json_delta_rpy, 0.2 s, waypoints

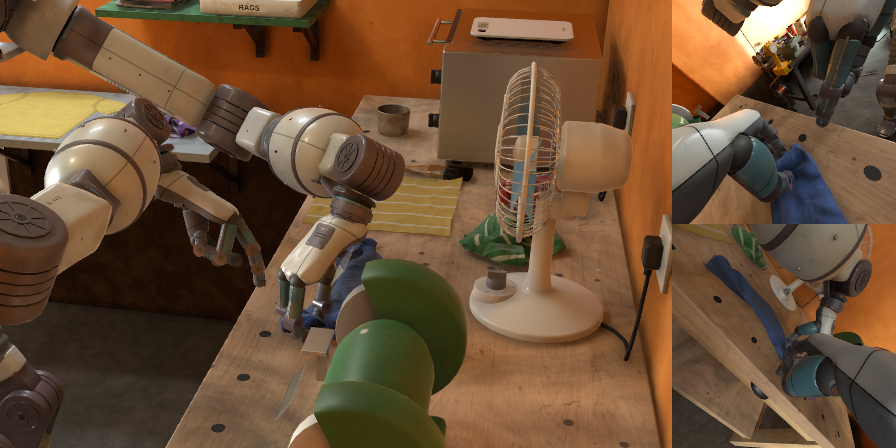R 533 -95 917, 5 -37 -93, 100 1 5, 0, tips 45 96 117, 41 136 149, 7 50 80. L 701 -118 871, 2 2 -100, 48 87 3, 16, tips 22 -43 151, 29 -78 153, 6 -81 153. Base. Camera 971 -1350 1614, -17 89 -42, 98 19 1

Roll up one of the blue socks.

{"right": {"position": {"x": 0.2, "y": 0.1, "z": -0.3}, "thumb": {"thumb_x": -0.4, "thumb_y": -0.1, "thumb_z": 0.5}, "middle": {"middle_x": 0.0, "middle_y": -0.1, "middle_z": 0.5}}, "left": {"position": {"x": 0.8, "y": 0.9, "z": -1.0}, "rotation": {"roll": -0.5, "pitch": 0.4, "yaw": 0.0}, "grip": 0.11, "thumb": {"thumb_x": 0.0, "thumb_y": -1.0, "thumb_z": 0.0}, "index": {"index_x": 0.0, "index_y": 2.4, "index_z": 0.0}, "middle": {"middle_x": 0.0, "middle_y": 2.0, "middle_z": 0.0}}, "base": {"forward": 0.1, "left": -0.1, "turn_left": 0.0}}
